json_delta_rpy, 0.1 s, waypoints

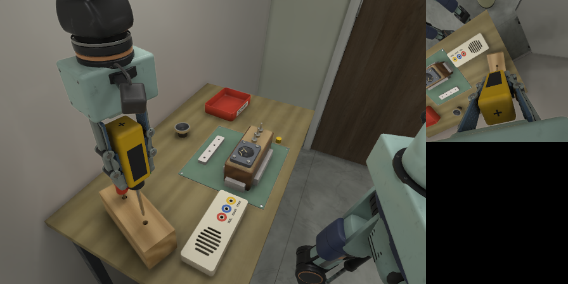R 528 99 226, 1 1 -100, 49 87 1, 41. Camera 345 359 525, 15 -76 -64, -98 -21 2

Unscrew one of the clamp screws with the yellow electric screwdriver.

{"arm": {"position": {"x": -8.2, "y": -13.5, "z": 33.5}, "rotation": {"roll": -0.3, "pitch": 0.3, "yaw": 12.2}, "grip": 0.21}}
